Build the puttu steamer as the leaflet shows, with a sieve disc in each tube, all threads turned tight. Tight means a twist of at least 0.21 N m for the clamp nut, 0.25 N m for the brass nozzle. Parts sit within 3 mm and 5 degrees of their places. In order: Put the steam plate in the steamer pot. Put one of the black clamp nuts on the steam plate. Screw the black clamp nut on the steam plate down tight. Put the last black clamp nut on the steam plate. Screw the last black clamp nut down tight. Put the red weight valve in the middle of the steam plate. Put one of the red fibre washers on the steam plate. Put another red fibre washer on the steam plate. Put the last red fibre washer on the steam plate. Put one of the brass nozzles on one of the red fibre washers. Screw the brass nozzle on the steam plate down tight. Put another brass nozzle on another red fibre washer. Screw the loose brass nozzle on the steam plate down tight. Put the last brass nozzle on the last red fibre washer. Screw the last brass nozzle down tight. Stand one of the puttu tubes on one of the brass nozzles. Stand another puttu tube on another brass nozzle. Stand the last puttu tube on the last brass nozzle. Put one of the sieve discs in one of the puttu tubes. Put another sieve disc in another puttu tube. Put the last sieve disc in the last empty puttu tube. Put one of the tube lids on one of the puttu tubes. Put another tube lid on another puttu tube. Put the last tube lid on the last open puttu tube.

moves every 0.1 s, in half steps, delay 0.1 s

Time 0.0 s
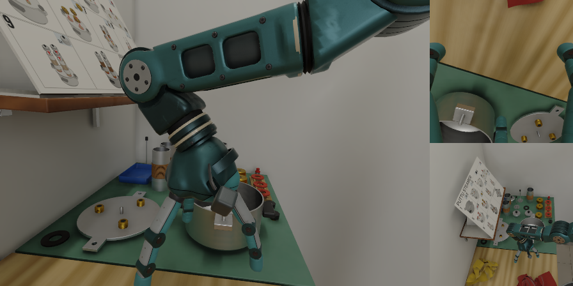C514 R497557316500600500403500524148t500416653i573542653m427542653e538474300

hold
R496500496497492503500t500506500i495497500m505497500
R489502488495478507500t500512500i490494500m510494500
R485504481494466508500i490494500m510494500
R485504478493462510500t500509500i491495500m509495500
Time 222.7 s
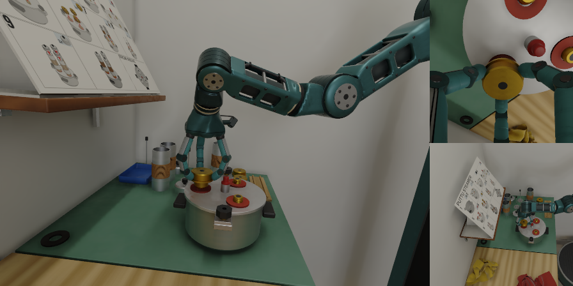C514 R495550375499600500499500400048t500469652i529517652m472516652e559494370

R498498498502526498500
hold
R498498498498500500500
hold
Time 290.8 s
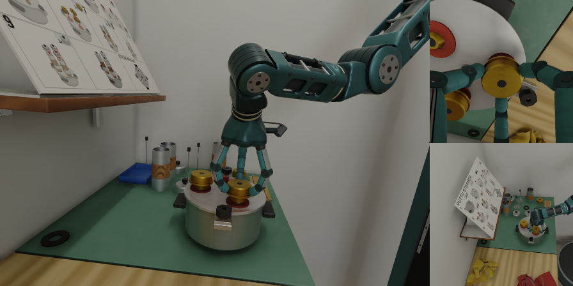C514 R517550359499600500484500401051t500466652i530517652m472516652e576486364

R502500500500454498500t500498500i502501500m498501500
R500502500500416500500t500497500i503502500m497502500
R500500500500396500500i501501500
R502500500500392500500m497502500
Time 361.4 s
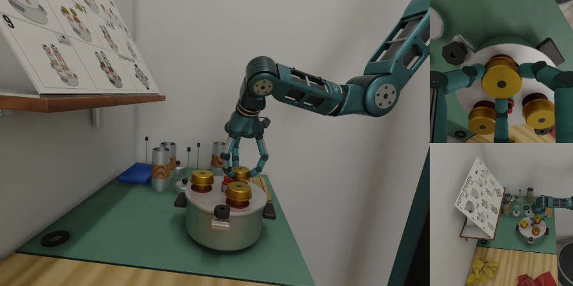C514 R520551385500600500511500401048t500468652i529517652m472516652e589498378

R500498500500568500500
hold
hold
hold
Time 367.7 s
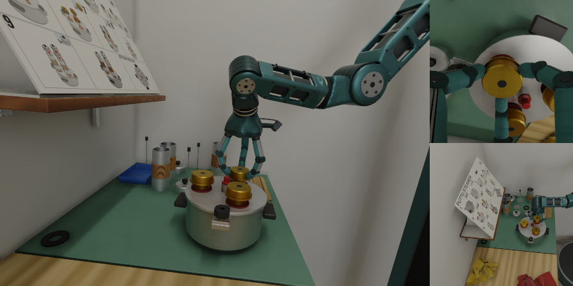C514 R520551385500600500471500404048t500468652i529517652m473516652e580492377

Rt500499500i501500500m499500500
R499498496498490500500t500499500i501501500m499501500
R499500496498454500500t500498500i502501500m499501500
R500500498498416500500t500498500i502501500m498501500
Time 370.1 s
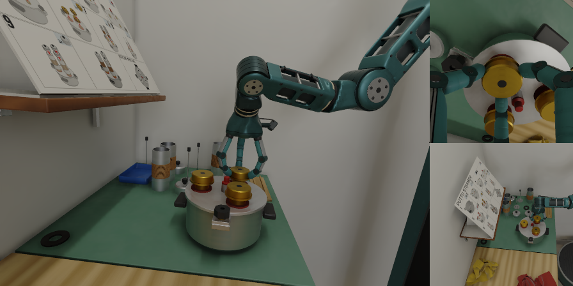C514 R520551385499600500477500403048t500468652i529517652m473516652e581493377

Rt500499500i501501500m499501500
R502498498500492498500t500498500i502501500m498501500
R502500498500456500500t500498500i502501500m498501500
R500500498500418500500t500498500m498501500
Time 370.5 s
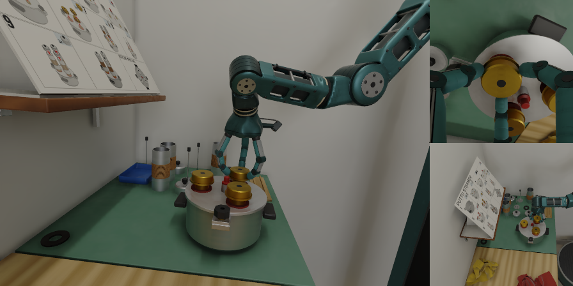C514 R520551384500600500476500403053t500465652i531518652m471517652e582494377

R502500500500396500500
R502500500500392500500
R502500502500390500500m499501500
R500500502500390500500t500502500i499499500m502499500
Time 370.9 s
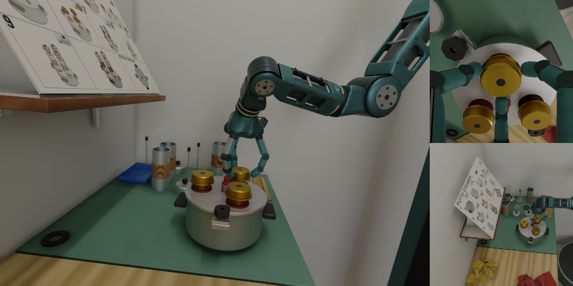C514 R520551384501600500546500411056t500463652i532519652m469518652e594500379

R500500502500392502500t500504500i497498500m503498500
R500502502498400502500t500504500
R500500502498434502500t500504500i497498500m503498500
R500500500500472502500t500502500
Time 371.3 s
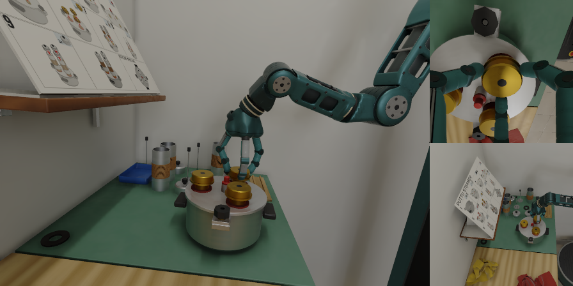C514 R520551384500600500594500465052t500466652i531518652m471516652e602504383

Rt500505498i493496498m507496498
R500502500500508500500t500508497i488493496m512493496
R500502500500544498500t500509497
R500500500500582498500t500508498
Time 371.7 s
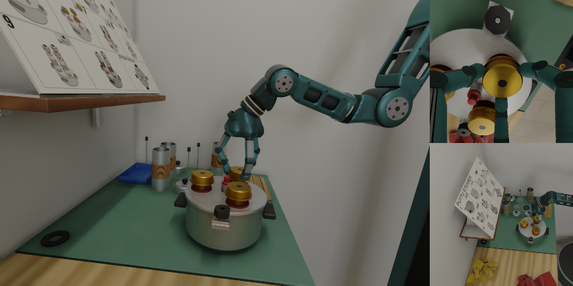C514 R520551384500600500594500466048t500468652i530517652m473516652e601503382

R500500500500604500500
R502500500500610500500
R502500498500612500500
R502500498502610500500
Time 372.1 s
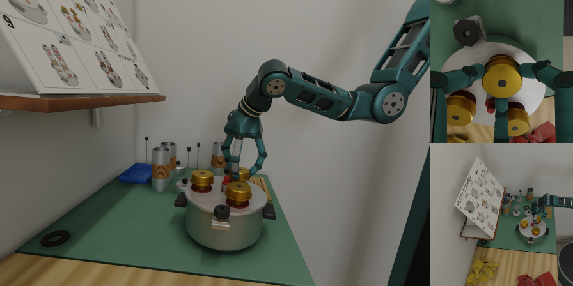C514 R520551385500600499548500412048t500468652i529517652m473516652e592499379

R502500498502610498500
R502500498500602498500
R502498498500566498500
R502498498500528498500
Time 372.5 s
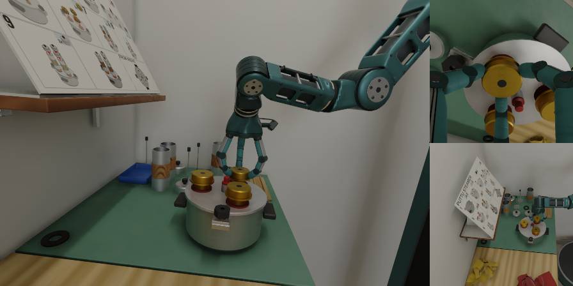C514 R520551385499600500477500403048t500468652i529517652m473516652e581493377

hold
hold
Rt500506498i492496497m508496497
Rt500502499i497498499m503498499
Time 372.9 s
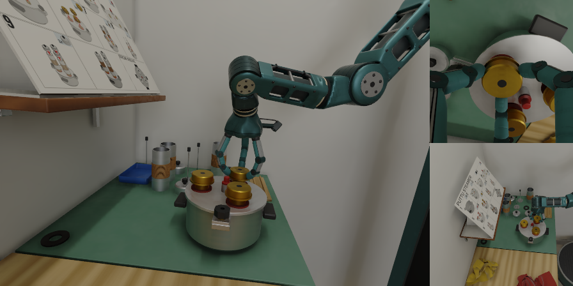C514 R520551385500600501471501404049t500467652i529517652m473516652e580492377

Rt500499500i501500500m499500500
R501500496498490500500t500499500i501501500
R499500496498454500500t500498500i502501500m499501500
R500500498500416500500t500498500i502501500m498501500
R502500500500396500500t500498500i502501500m497502500
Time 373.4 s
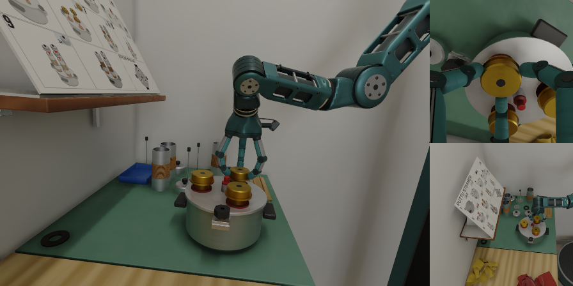C514 R520551384500600500500500400054t500464652i531518652m471517652e585495377

R502500500500392500500m498501500
R500500502500390500500
R500500502500392502500t500503500i499499500m502499500
R500500502498392502500t500505500i497498500m504498500
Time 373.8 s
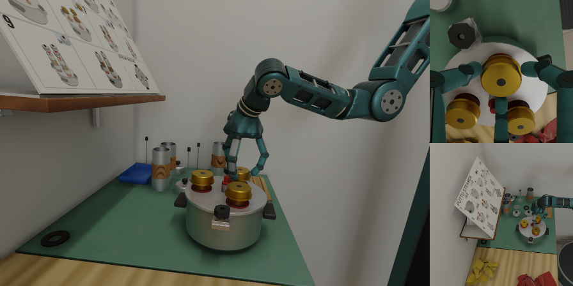C514 R520551384501600500570500429056t500463652i532519652m469518652e597502380

R500500500498398502500
R500500502500434502500t500504500i497498500m503498500
R500502500500474500500t500502499
R500502500t500506498i493496498m507496498
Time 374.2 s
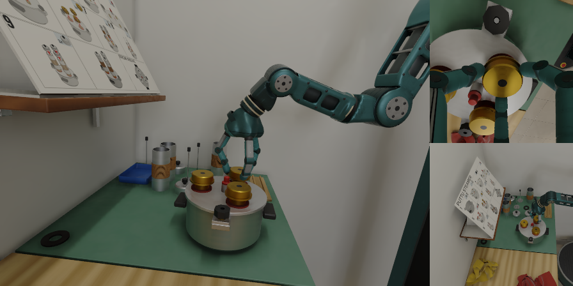C514 R520551384500600500595500470051t500467653i531518652m472516652e602504383

R500502500500508500500t500509497i488493496m512493495
R502500500500544500500t500509497
R502500500500582500500i488493496
R500500500500604500500m511494496
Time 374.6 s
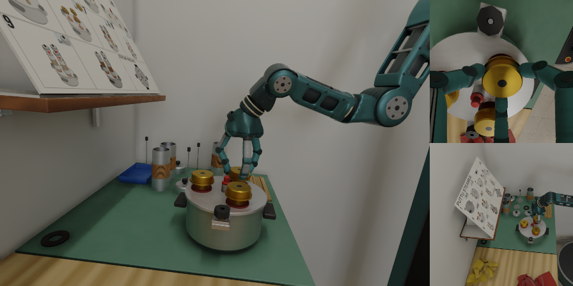C514 R520551384500600500583500444048t500468652i530517652m473515652e599503381

R502500500500610500500
R502500498500610500500
R502500498502610498500
R502500498502612498500
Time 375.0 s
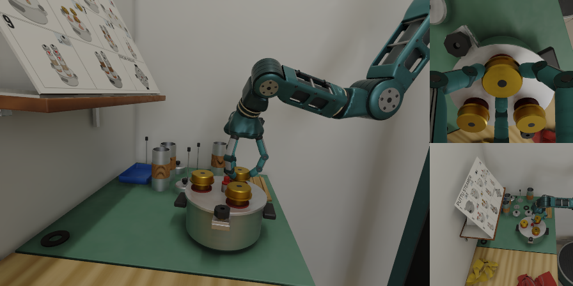C514 R520551385499600499530500405048t500468652i529517652m473515652e592500379

R502498498500604498500t500507498i492495497m508496497
R502498498500568498500t500502499i497498499m503498499
R501498496500528498500t500499500i501500500m499500500
Rt500499500i501501500m499501500
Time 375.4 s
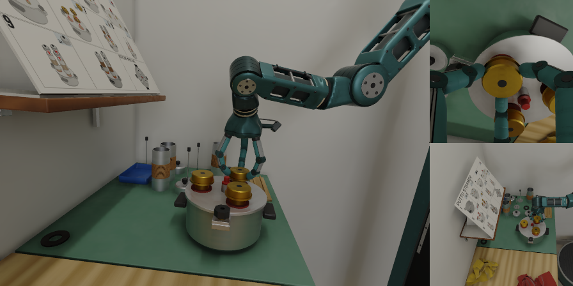C514 R520551385500600500471500404050t500467652i530517652m472516652e580492377

R502498498500490500500t500498500i502501500m498501500
R502500498500456500500t500498500i502501500m498501500
R500502498500418500500m498501500
R502502500500396500500t500499500
